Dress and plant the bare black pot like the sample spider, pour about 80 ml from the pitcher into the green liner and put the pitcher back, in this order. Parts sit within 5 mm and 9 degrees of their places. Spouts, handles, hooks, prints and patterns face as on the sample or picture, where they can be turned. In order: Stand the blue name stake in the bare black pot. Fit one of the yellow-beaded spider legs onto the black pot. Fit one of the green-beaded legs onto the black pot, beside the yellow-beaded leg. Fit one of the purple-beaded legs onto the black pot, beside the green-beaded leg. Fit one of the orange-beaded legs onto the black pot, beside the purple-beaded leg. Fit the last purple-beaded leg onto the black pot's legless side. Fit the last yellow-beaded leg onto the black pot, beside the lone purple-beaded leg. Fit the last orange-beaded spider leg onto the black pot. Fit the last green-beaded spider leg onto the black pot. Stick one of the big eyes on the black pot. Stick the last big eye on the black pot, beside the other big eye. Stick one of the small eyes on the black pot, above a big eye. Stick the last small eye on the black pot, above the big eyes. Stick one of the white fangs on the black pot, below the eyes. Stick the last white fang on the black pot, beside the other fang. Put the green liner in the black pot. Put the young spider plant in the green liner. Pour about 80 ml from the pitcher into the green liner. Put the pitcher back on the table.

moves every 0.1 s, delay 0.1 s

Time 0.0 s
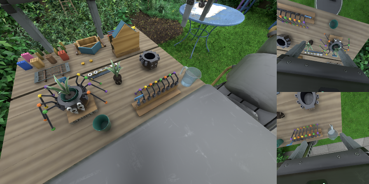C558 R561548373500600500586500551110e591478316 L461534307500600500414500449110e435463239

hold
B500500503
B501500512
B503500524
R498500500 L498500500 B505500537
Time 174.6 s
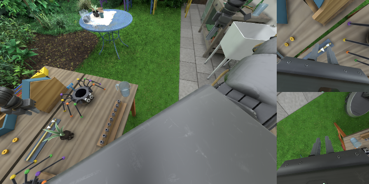C558 R606577396488599506455500411016e606496326 L333645299484599499589515544027e356556245

L502511486499479495500e500501501
L502512486499479495500e500500500
L503513487500479495500e499502497
L503511487501479496500e496502494
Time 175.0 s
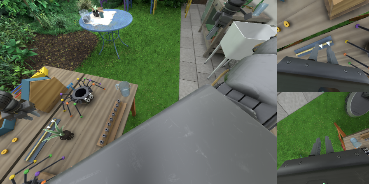C558 R606576396488599506455500411016e606496326 L334649294492600494574510567027e356556245

L503512488501479496500e497505492
L504514488501479497500
L504514489501479497500
L504515490502479497500
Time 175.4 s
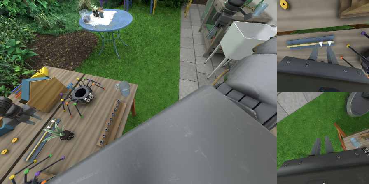C558 R606577396488599506455500411016e606496326 L335654290498600494555506583027e355559242

R500500500 L504517490502480497500
L504520491503482498500
L503523492502484499500
L502522495502489500500
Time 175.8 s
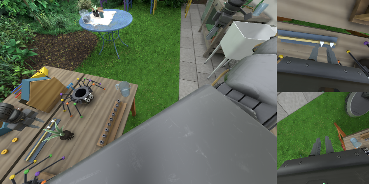C558 R606577396488599506455500411016e606496326 L336661286503600498528501596027e353564237

L501518498501494500500
L501510499
hold
hold
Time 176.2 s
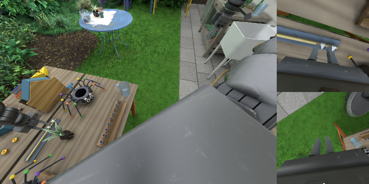C558 R606577396488599506455500411016e606496326 L337667285503600499520500598027e353569235

hold
L499500500
hold
hold
hold
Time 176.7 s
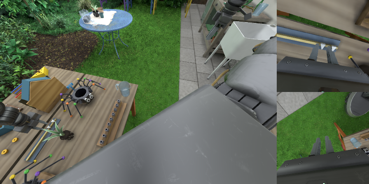C558 R606577396488599506455500411016e606496326 L337668285503600499520500598027e353569235

hold
L501503500
L501507500500501500500
L501512500
L500515501
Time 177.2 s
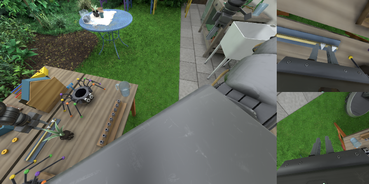C558 R606577396488599506455500411016e606496326 L337669285503600499521500598027e354570236

L500514501
L501511500
L500505499
hold
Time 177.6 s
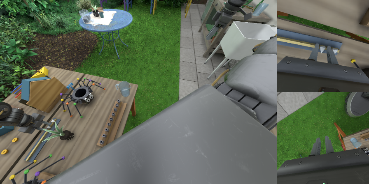C558 R606577396488599506455500411016e606496326 L337674285503600499521500598027e355573237

L500500500
L500500500500500499483
hold
hold
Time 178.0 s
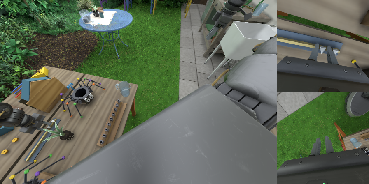C558 R606577396488599506455500411016e606496326 L337674285504600499521500598027e355573238

hold
L500499500
L500495500
L501490500501499500500
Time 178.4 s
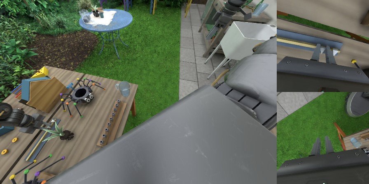C558 R606577396488599506455500411016e606496326 L337674285504600499521500598019e355573238

L506486501501496500500
L511483501502492500500
L517481503502487499500
L520479503503484499500
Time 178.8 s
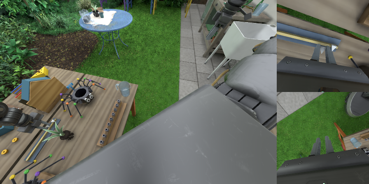C558 R606577396488599506455500411016e606496326 L340669285504600501514498599019e353571234

L523480504503481498500
L523481505504480498500
L524482506504480497500
L526482507503480497500
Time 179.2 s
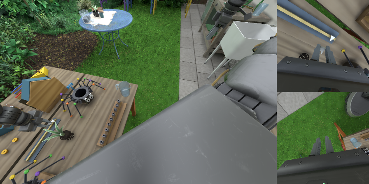C558 R606577396488599506455500411016e606496326 L349661287505600507489493599019e351568228

L528482508502479497500e498494496
L529483510502479497500
L530484511502479497500
L531486511502480497500
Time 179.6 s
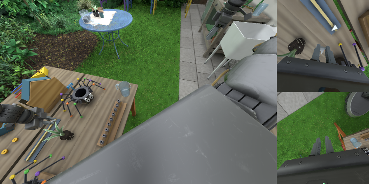C558 R606577396488599506455500411016e606496326 L359654290505599512462491592019e350567225

L532488512502480497500
L532490513501480497500
L532493515501479497500e505500517
L532495517500479497500e506495522
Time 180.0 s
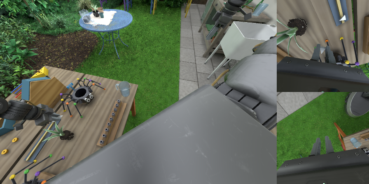C558 R606577396488599506455500411016e606496326 L372649295505599516438491578019e351567228

L533498517500479497500e508497525
L533500517500479496500e510501526
L532503517500480496500e511500527
L532506518499480497500e513500530
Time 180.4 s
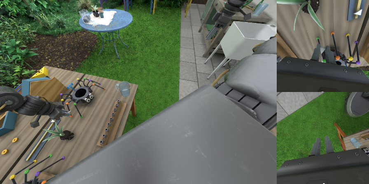C558 R606577396488599506455500411016e606497326 L384649302505598517418494557019e353567237

L531509519499479497500e516503532
L531512519498479497500e518510530
L531514519498479497500
L531516518498479498500
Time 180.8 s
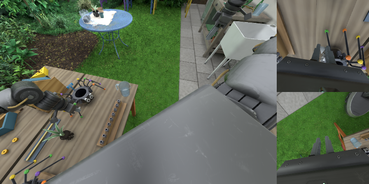C558 R606577396488599506455500411016e606496326 L397653309504599517406498533019e359568249

L530518518497479498500e524507532
L528519517497480498500e525505531
L526520516497480498500
L526521514496480499500
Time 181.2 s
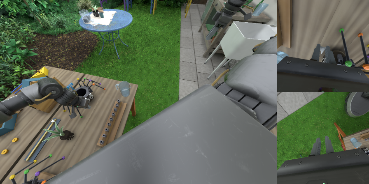C558 R606577396488599506455500411016e606496326 L407659316503599514400501509019e369572261

L523521512495480499500
L521520511495480500500
L519520509495482500500
L516518507496485501500
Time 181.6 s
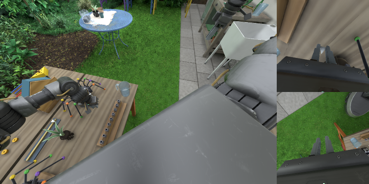C558 R606577396488599506455500411016e606496326 L417668321501600507403502478019e380579270

L512516504497490501500
L507513502498494501500
L503507501
L501503500500499500500
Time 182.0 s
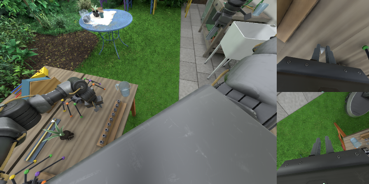C558 R606577396488599506455500411016e606496326 L421674323499600503406500466019e389583275

hold
hold
hold
L500505501
L500510501
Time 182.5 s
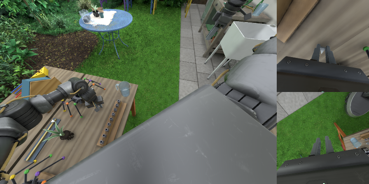C558 R606577396488599506455500411016e606496326 L422675323499600503406500465019e389584275

L500513501
L500511500
L500507500
hold
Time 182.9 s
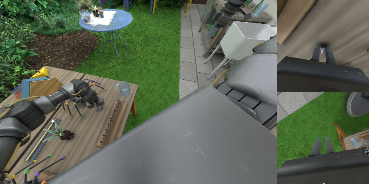C558 R606577396488599506455500411016e606496326 L422679323499600503406500465019e391586275

L500500500
hold
hold
L500500500500501500514
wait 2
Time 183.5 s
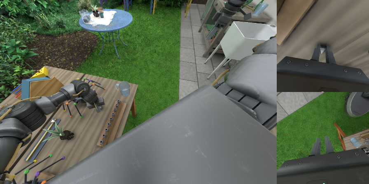C558 R606577396488599506455500411016e606496326 L422680323499600503406500465019e391587275

hold
hold
hold
L500497500
L500492500
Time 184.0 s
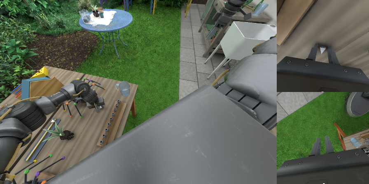C558 R606577396488599506455500411016e606496326 L422680323499600503406500466033e391587275

L500489500501500500500
L500489499502500500500
L500493500504499501500
L500495501507499502500e490497494
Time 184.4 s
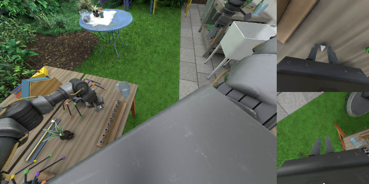C558 R606577396488599506455500411016e606496326 L422676323499600505406500466033e390585275

L500498501511500503500
L499498501515501504500
L499497501517500505496
L499496501519500506500
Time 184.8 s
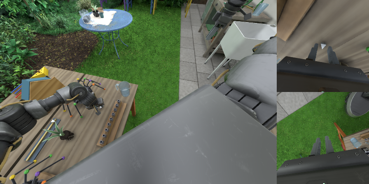C558 R606577396488599506455500411016e606496326 L422675324495598518406501466033e385585271

L499496501519499506500
L499495501519500506500
L499494501519499507500e490508485
L498495500518499508500e491505488
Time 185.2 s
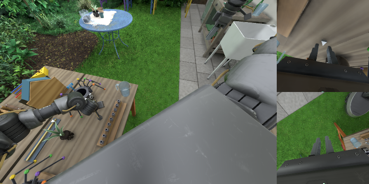C558 R606577396488599506455500411016e606496326 L421673325486588544406502466029e379589264

L499495500517500507500
L499497500515500506500
L500498500512500505500
L500499500508499504500
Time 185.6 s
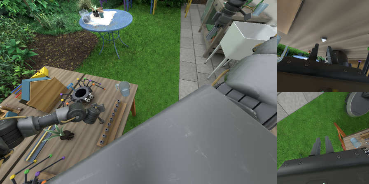C558 R606577396488599506455500411016e606497326 L421671325478575562406501465029e377590260

L501499501505500502500
L501500500502500501500
L500500500
hold
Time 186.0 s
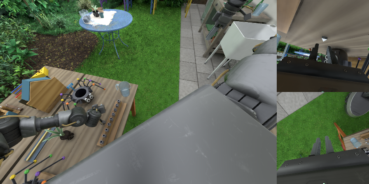C558 R606577396488599506455500411016e606497326 L421671325475571566406500465029e377589262

hold
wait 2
L500503501
L499507502
L499512502e506499507
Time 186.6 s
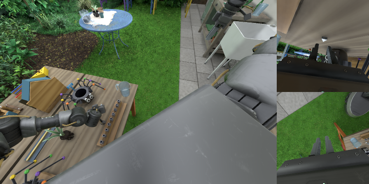C558 R606577396488599506455500411016e606497326 L421672325475571566406500465029e377589262

L499515501e507500508
L500514501e507502506
L500511500e504502503
Le503501502
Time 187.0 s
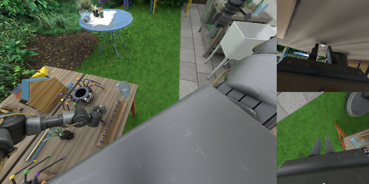C558 R606577396488599506455500411016e606496326 L421677325475571566406500465029e380589264

hold
hold
hold
L500500500500500500482
hold
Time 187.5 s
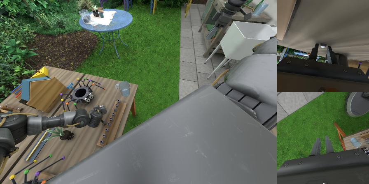C558 R606577396488599506455500411016e606496326 L421678325475571566406500465029e380589265

hold
hold
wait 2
L499498500
L499493500
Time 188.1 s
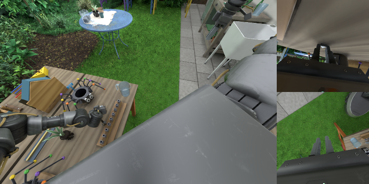C558 R606577396488599506455500411016e606496326 L421678325475571566406500465018e380589265

L500489500499501501500
L500489501497504503500
L499492501495506506500
L497493502494509509500
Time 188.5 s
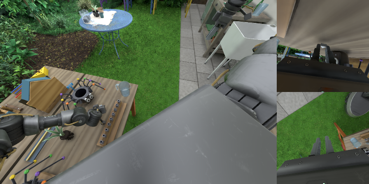C558 R606577396488599506455500411016e606496326 L421674326476572565405497468018e379588264

L498493502492511510500e502493506
L497493502491513512500
L497494502490513512500
L497495502490513513500
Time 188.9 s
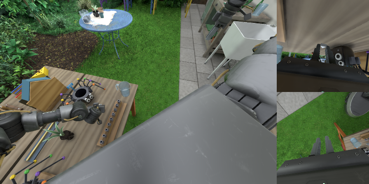C558 R606577396488599506455500411016e606497326 L420672326475575561403481484018e379586266

L497495503490513512500
L496496503489514512500e510486516
L496497503489514512500
L496496503489513512500
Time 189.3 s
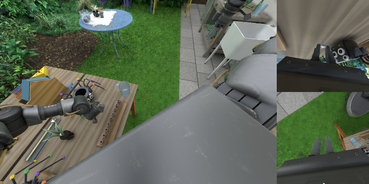C558 R606577396488599506455500411016e606496326 L418670327473579556407464506018e382583270

L496497503489513513500
L495497503489513512500
L495499503489514512500
L495499503489513512500
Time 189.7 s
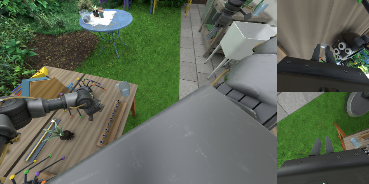C558 R606577396488599506455500411016e606496326 L417669329470581550415453526018e387578276

L496499504490513512500e515489514
L496500504490513512500e516489514
L495500504489514512500
L496501503489513511500
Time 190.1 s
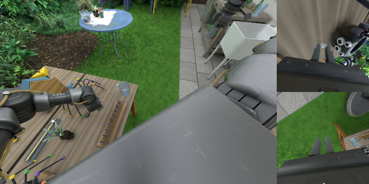C558 R606577396488599506455500411016e606496326 L415669330465583544430446547018e392574281

L495501504489513511500
L495501504489514512500
L496501504489514512500
L496502504489513511500
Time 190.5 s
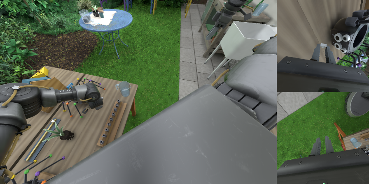C558 R606577396488599506455500411016e606496326 L413669332459583538453445569018e398572285

L496502505489513511500
L496502505489514511500
L496502504489514511500
L496502504489514511500e514506504
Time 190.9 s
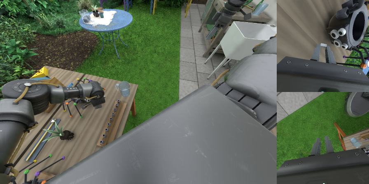C558 R606577396488599506455500411016e606496326 L412670334453582533475451584018e405571288

L497502504489514511500e515507504
L497503505489514511500e516508504
L497503505489514511500e515509503
L497502505489514511500e514510502
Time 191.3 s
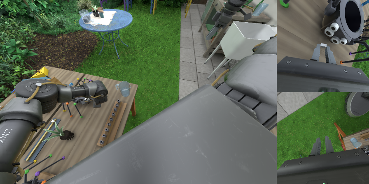C558 R606577396488599506455500411016e606496326 L410671336447579531498463593018e410573290

L497502505489514511500e512510501
L498502504489514511500e511511500
L497502504489514511500
L498501504489514510500e511509500
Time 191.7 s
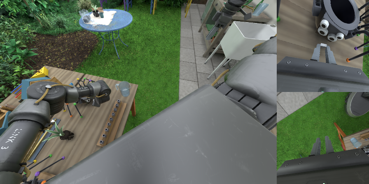C558 R606577396488599506455500411016e606497326 L409672337441575529520479596018e415577290

L498501504490513510500e510508500
L498501504491512509500e506508499
L498501504493510507500e504507499
L498501503495507504500e501506498
